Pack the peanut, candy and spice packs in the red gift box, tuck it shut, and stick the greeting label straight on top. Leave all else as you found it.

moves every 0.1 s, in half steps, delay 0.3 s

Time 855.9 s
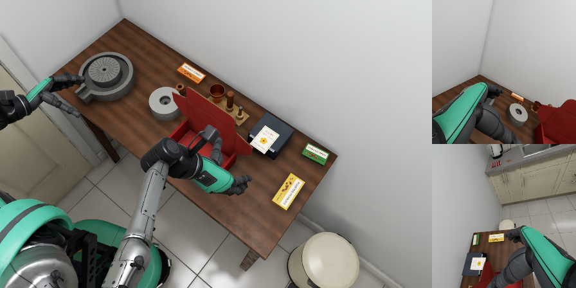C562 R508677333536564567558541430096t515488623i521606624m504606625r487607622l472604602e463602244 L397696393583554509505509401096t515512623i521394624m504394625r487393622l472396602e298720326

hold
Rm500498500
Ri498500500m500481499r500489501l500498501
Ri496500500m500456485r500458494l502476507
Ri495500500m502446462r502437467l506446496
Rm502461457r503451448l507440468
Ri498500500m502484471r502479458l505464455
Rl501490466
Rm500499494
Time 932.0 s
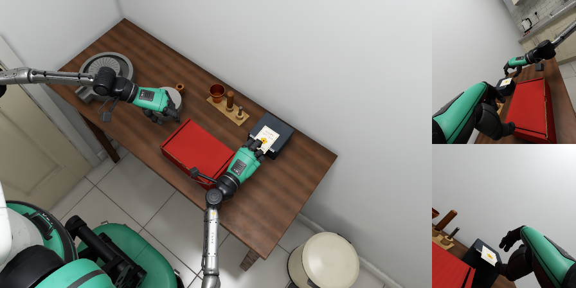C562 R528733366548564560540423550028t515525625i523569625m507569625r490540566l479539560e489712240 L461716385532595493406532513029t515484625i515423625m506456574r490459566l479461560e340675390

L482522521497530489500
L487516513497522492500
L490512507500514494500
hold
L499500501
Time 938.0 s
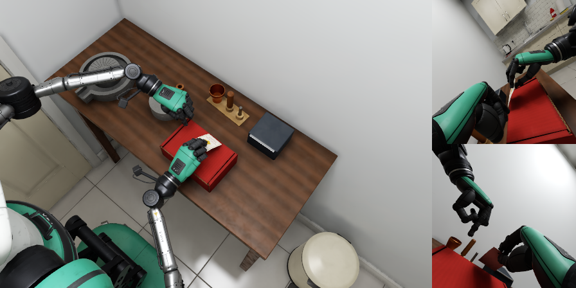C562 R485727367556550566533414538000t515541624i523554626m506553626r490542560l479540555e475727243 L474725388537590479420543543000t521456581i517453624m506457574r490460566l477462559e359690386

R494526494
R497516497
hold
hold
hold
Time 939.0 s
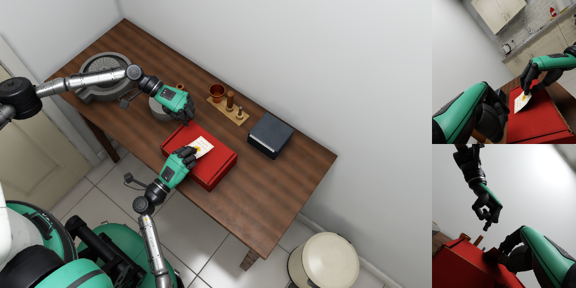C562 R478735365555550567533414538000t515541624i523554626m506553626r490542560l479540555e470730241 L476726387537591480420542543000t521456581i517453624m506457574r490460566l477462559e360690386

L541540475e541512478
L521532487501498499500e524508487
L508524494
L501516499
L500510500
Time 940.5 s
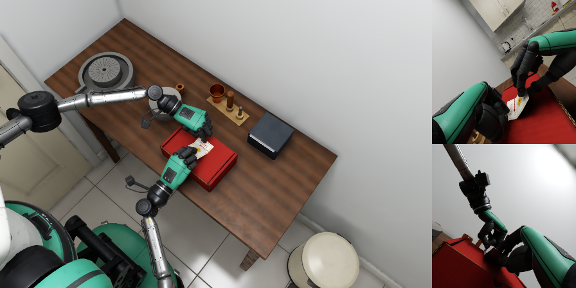C562 R478736365552550569531413540000t514539625i523555625m506554625r490542560l479540555e471729240 L488740380538590481420543542000t521456580i517450625m506457574r490460566l477462559e373696379

R503502500t501493499r500498503 L486514480i501506498
R500500500m500501500r500499503l500499502 L488514486i501507498
R497500497l500500502 L494514492i502511497
R494500494r500500502 L497514497
R494498492t501501501e507496496 L500514500i501508498
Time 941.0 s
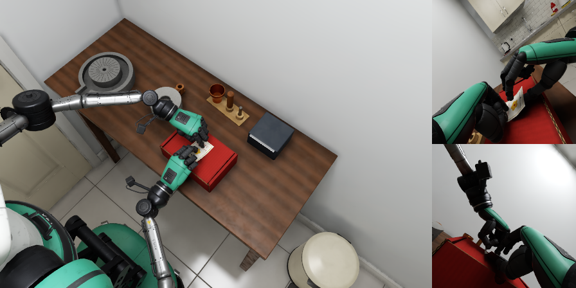C562 R478737364552550569531414540016t515530624i523561625m506562625r490540563l478539558e471729240 L485740376538590481420543542000t521456580i516445626m506457574r490460566l477462559e368697381

R493498490t500502501 L500514503i501508497
R493498490t500503500
R491498492t499503500
R490498493t499503499
R489498492
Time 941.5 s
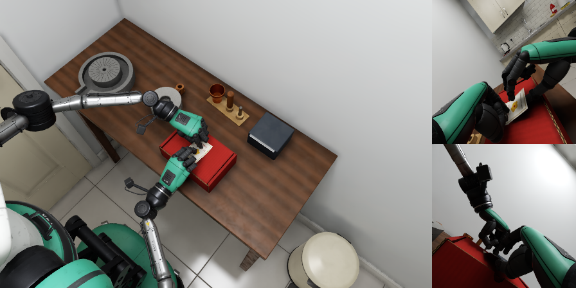C562 R477737363553550569531413539017t516529625i523561625m506562625r490540566l478539559e472728239 L486740375538590480420543542000t521456580i517452624m506457574r490460566l477462559e369697381

R489498489t500503499 Li500503499
R490496490 Li500503499
R490496490
hold
R493498493 Li500502499
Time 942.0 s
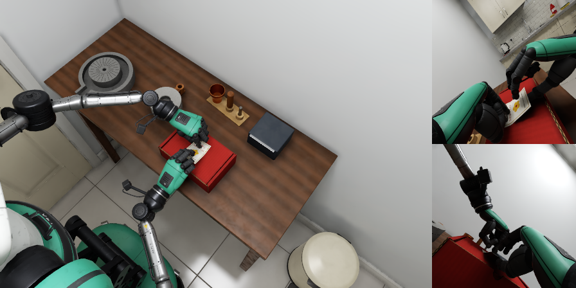C562 R476737361553550569531413540015t515532625i523561625m506562625r490540566l478539559e471728238 L485740375538590480420543542000t521456580i518454624m506457574r490460566l477462559e369697381

hold
Rt500503499
Rt500502499
Rt500499500 Li500501500
hold
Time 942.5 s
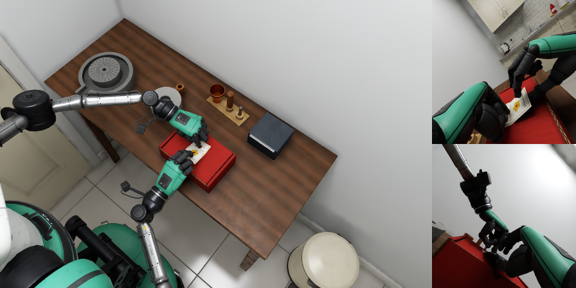C562 R475736360553550569531413539014t515533624i523561625m506562625r490540566l478539559e471728237 L485740375538590480420543542000t521456580i518454624m506457574r490460566l477462559e369697381

R504502504
hold
Li500501500
hold
Li500500499
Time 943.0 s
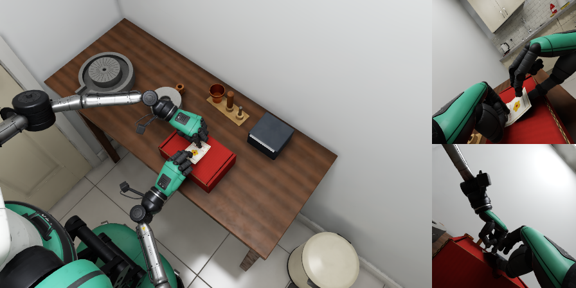C562 R475736360553550569531413540014t515533624i523561625m506562625r490540566l478539559e471728237 L485740375538590480420543542000t521456580i517454624m506457574r490460566l477462559e369697381

hold
R504502499 Li500501500
R510500490
R522500480 Li499498501
R538498470 Li500501500
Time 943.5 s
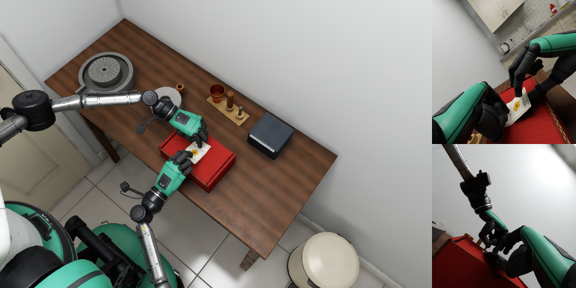C562 R475736360553550569531413540014t515533624i523561625m506562625r490540566l478539559e471728237 L485740375538590480420543542000t521456580i517452624m506457574r490460566l477462559e369697381

R543500475
R540500494
R530500509
R513498515
R500500514
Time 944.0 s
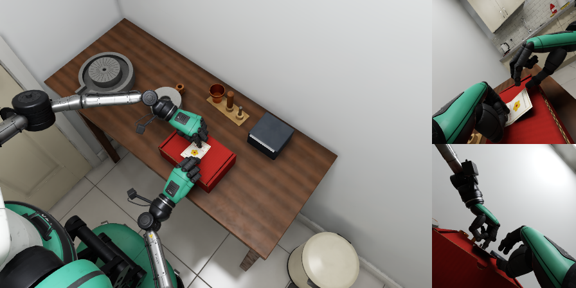C562 R482736354552550569531413540014t515533624i523561625m506562625r490540566l478539559e475724231 L485740375538590480420543542000t521456580i517453624m506457574r490460566l477462559e369697381

R495502511 Li499500500
R496502507 Li499500500
R497502506 Li499500500
R499500504 Li500499500
hold
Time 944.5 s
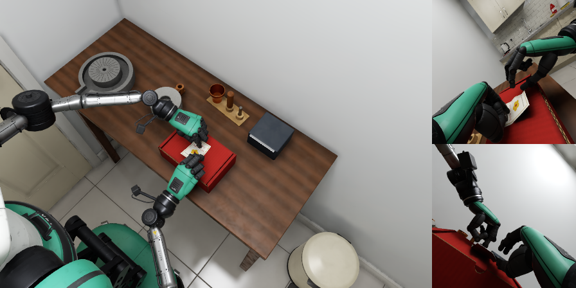C562 R483736357552550569531413540014t515532624i523561625m506562625r490540566l478539559e475724232 L485740375538590480420543542000t521456580i517453624m506457574r490460566l477462559e369697381

hold
hold
R501496496t500494500i500506500m500506500 L499514501
R504490487t500497500i500503500m500503500 L499514499i499498501
R514482474t500492500i500507500m500507500 L493512493
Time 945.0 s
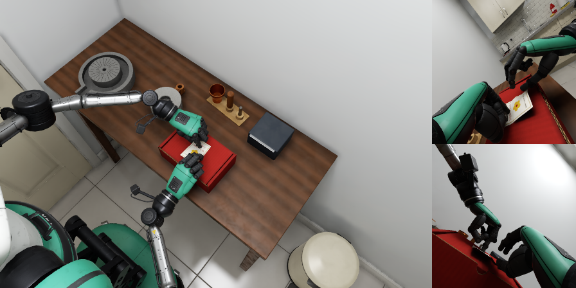C562 R483735357553550569531413540014t515532624i523561625m506562625r490540566l478539559e475725233 L485740375538590480420543542000t521456580i518453624m506457574r490460566l477462559e369697381

R525476463t500489500i500511500m500510500e526464464 L487512485i499498501
R540468453t500484500i500515500m500515500 L483514478
R554462444t500486500i500514500m500514500 L481512473
R564462440 L478512471e477496509
R568462441 L477512472i501506498
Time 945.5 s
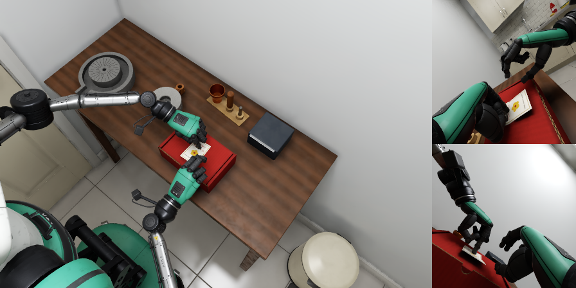C562 R486731351552550569531414540036t515521624i523573625m506573625r490540566l478539559e478721228 L484740374538590481420543542000t521456580i517449626m506457574r490460566l477462559e367697381

R561466448 L477512475i501507498
R552472458t500499500 L478512473i501508497
R538482470 L477512475
R527488481 L477510475i501505498
R514494491 L481512479i501506498
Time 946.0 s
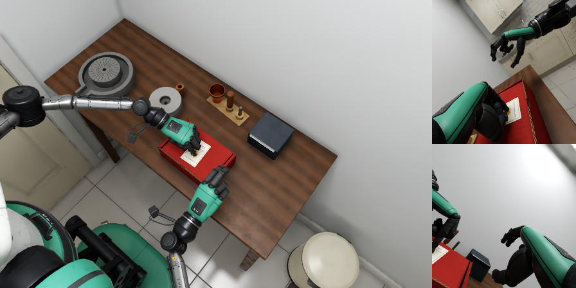C562 R502722337552550569531413540059t515510624i523584625m506584625r490540566l478539559e487700213 L479741368538590481420543542000t521456580i516447626m506457574r490460566l477462559e361696383

L487512485i501507498
L491512492i501507498
hold
Li501509497
L496510496i502510496
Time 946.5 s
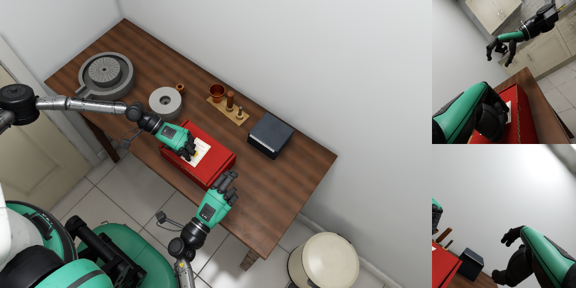C562 R507719333552550569530413540060t515509624i523584625m506584625r490540566l478539559e489690210 L475741364538590481420543542000t521456580i517448626m506457574r490460566l477462559e356696385

Li502510496
Li502510496
R497498500 Li501508497
Li501507498
R499500499 Li501508497
Li502510496
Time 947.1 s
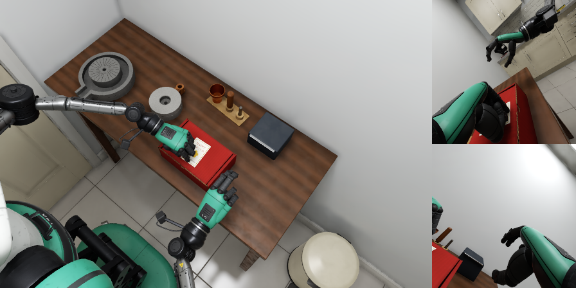C562 R507719333552550569531413540060t515509624i523584625m506584625r490540566l478539559e489690210 L475740363538590481420543542000t521456580i517451625m506457574r490460566l477462559e356696385

R500500500 Li501508497
hold
L494504500
L494496500
L492480506
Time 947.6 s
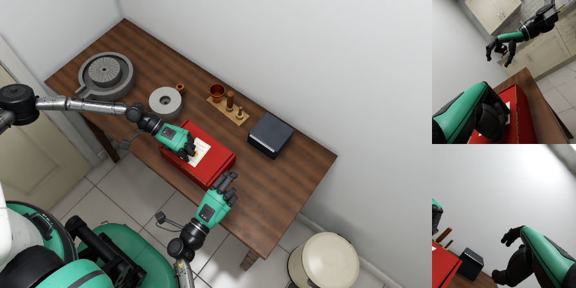C562 R507719333552550569531413540060t515509624i523584625m506584625r490540566l478539559e489690210 L475741363538590480420543543000t521456580i517453624m506457574r490460566l477462559e356696385

L485458513499502499500i501506498
L472442523i500501500e468474513
L455440537500502497500i500498501e454472513
L440440550i499497501e441472512
L430444560500500500500i500498501e434476508
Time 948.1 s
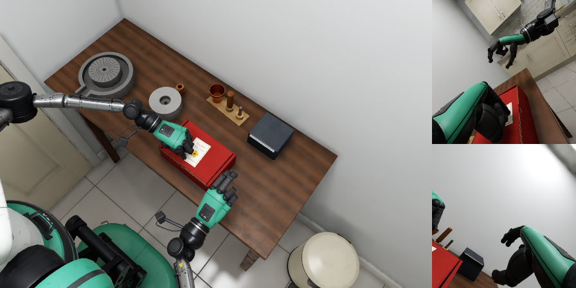C562 R507719333552550569531413540060t515509624i523584625m506584625r490540566l478539559e490690210 L473736364538590480420543543000t521456580i518457623m506457574r490460566l477462559e354694386

L429450562i500498501e436476505
L436456555499500504500
L450464540499500504500i499498501
L464476526500500503500
L479486516
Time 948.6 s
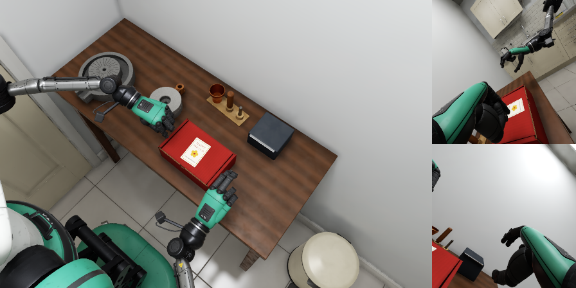C562 R506719333552550569531413540060t515509624i523584625m506584625r490540566l478539559e490690210 L458722377539590481421543543000t521456580i518454624m506457574r490460566l477462559e339687388

L492494506
hold
hold
L518508495
L540516494
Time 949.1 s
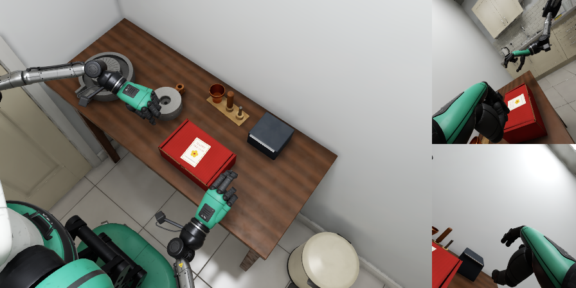C562 R506719333552550569531413540060t515509624i523584625m506584625r490540566l478539559e490690210 L450716384537591481420542543000t521456580i517452625m506457574r490460566l477462559e332684388

L568528491
L588534487500498500500e583514500
L596538484e592514494
L597538486e596516487
L595540483e596520479
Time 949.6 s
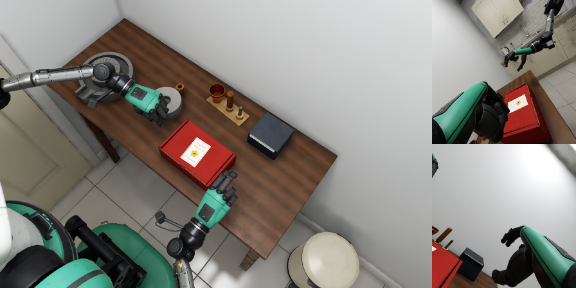C562 R506719333552550569531413540060t515509624i523584625m506584625r490540566l478539559e490690210 L457719383537591480420542543000t521456580i517452625m506457574r490460566l477462559e340686389

L592542483e593520473
L578544480
L559548479
L537542485
L515536493
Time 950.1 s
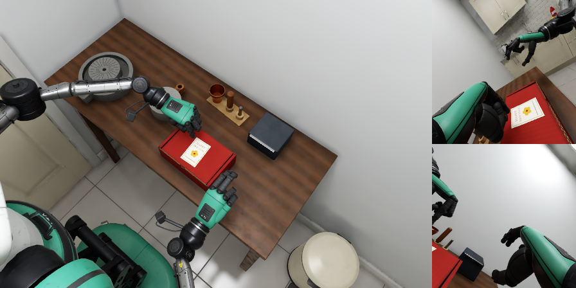C562 R506719333552550569531413540060t515509624i523584625m506584625r490540566l478539559e489690210 L482729378537591479420542542000t521456580i517452625m506457574r490460566l477462559e365690384

L503524500
L494518503
L487510510i500501500
L479510516
L475508520
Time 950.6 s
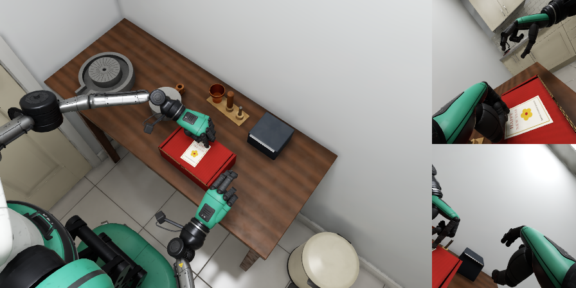C562 R506719333552550569531413540060t515509624i523584625m506584625r490540566l478539559e490690210 L491740375537591480420542542000t521456580i517452625m506457574r490460566l477462559e375695379

L473508519i501505499
L472508520i501506498
L472508520e477496509
L476508519i501506498
L483508514
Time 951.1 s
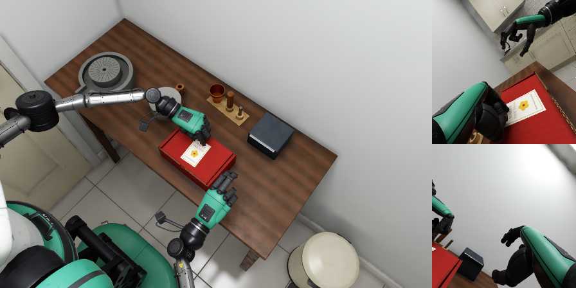C562 R507719333552550569531413540060t515509624i523584625m506584625r490540566l478539559e490690210 L487740378538590480420543542000t521456580i517448626m506457574r490460566l477462559e370697380

L490508507i501506498
Li501509497
Li502510497
Li502511497
L496504501
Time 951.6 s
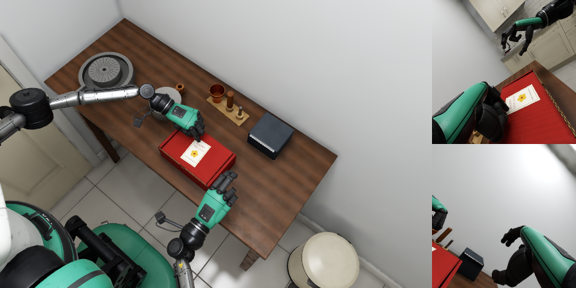C562 R506719333552550569531413540060t515509624i523584625m506584625r490540566l478539559e489690210 L482740381538590480420543542000t521456580i516446626m506457574r490460566l477462559e367696382

L492492503i502513495
L487474507i501509497
L478450514i501507497
L464432520i500501500
L444432532i499497501
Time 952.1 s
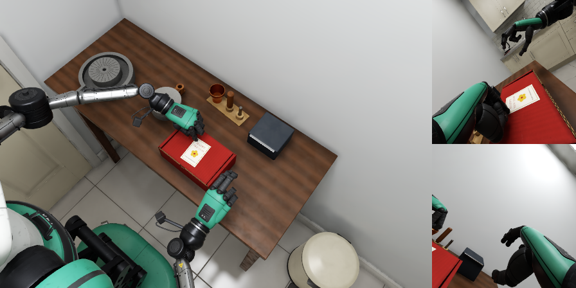C562 R507719333552550569531413540060t515509624i523584625m506584625r490540566l478539559e490690210 L481740382537591480420542542000t521456580i518456623m506457574r490460566l477462559e366696382

L430438541i499497501e437468522
L424442546e435468518
L427444543i500498501e438470512
L441454535e452480506
L457468525i500498501
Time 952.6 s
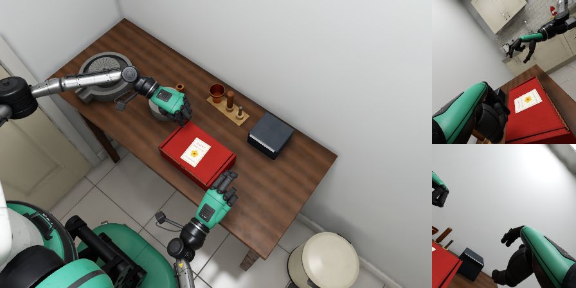C562 R507719333552550569531413540060t515509624i523584625m506584625r490540566l478539559e490690210 L470725388537591481420542542000t521456580i518456623m506457574r490460566l477462559e354689387

L479484513i499498501
L493494504
hold
hold
hold
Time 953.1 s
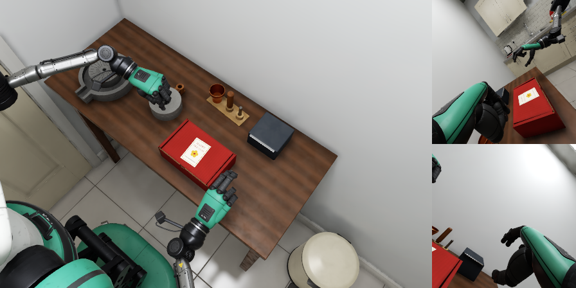C562 R506719333552550569531413540060t515509624i523584625m506584625r490540566l478539559e490690210 L457714396538591481420542542000t521456580i518453624m506457574r490460566l477462559e343684389

hold
hold
hold
hold
hold
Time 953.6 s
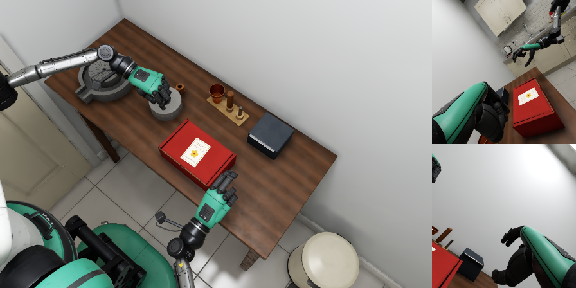C562 R506719333552550569531413540060t515509624i523584625m506584625r490540566l478539559e490690210 L456714396537591480420542542000t521456580i517452625m506457574r490460566l477462559e343684389

hold
hold
hold
hold
hold
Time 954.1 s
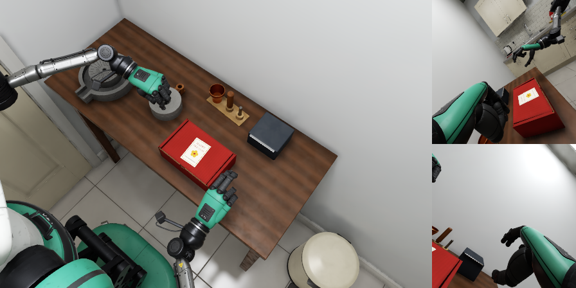C562 R507719333552550569531413540060t515509624i523584625m506584625r490540566l478539559e490690210 L456714396537591480420542542000t521456580i517452625m506457574r490460566l477462559e343684389

done
